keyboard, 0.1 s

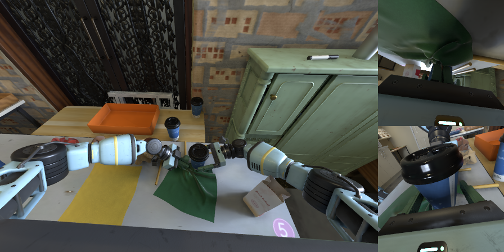R 46 558 324, -96 24 -15, -15 0 99, 89. L -14 591 313, 70 71 -4, 6 0 100, 2. Base. Head 3 45. Camera 629, 0 71 71, 100 0 0

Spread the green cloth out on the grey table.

R> x3 L> x1
